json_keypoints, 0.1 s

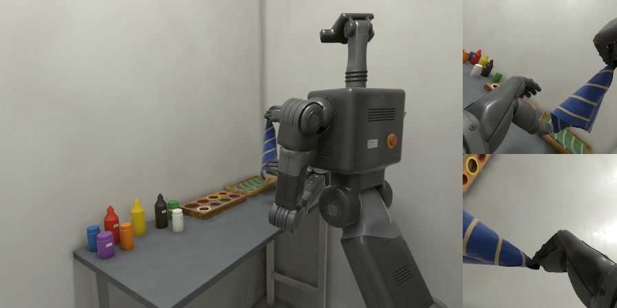R 503 -74 391, 97 -18 -18, 21 97 12, 0, tips 10 49 122, 22 45 124, 0 53 128, -13 47 122, -28 49 110. L 384 -20 191, 96 -21 -17, -26 -90 -34, 78, tips 15 0 124, 21 -93 125, 4 -93 125, -13 -94 122, -28 -94 107. Base. Camera -572 827 448, 84 -53 -16, -54 -84 -3
{"right": {"points": [386.6, -52.1, 412.2, 500.5, -83.8, 389.5, 504.7, -64.4, 392.0], "thumb": [10.3, 49.4, 122.1], "index": [21.6, 45.0, 123.9], "middle": [0.4, 53.4, 127.6], "ring": [-12.6, 46.8, 121.8], "little": [-27.8, 49.1, 109.7]}, "left": {"points": [268.9, 4.9, 211.8, 371.7, -64.6, 174.4, 397.0, 24.0, 207.6], "thumb": [14.7, -0.1, 124.2], "index": [21.3, -93.3, 125.4], "middle": [3.8, -92.9, 125.4], "ring": [-12.9, -93.9, 121.5], "little": [-27.7, -94.5, 107.1]}, "base": [0.0, 0.0, 0.000]}

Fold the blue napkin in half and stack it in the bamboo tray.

{"right": {"points": [391.8, -47.1, 406.9, 503.7, -87.9, 389.4, 509.2, -68.9, 391.8], "thumb": [19.6, 76.2, 106.4], "index": [18.3, 29.7, 115.8], "middle": [4.8, 38.8, 120.4], "ring": [-12.5, 47.5, 121.8], "little": [-27.7, 49.5, 109.7]}, "left": {"points": [268.9, 4.8, 211.8, 371.6, -64.7, 174.3, 397.0, 24.0, 207.6], "thumb": [14.7, -0.8, 124.2], "index": [21.3, -93.5, 125.4], "middle": [3.8, -92.3, 125.4], "ring": [-12.9, -94.1, 121.5], "little": [-27.6, -94.6, 107.4]}, "base": [0.0, 0.1, 0.000]}
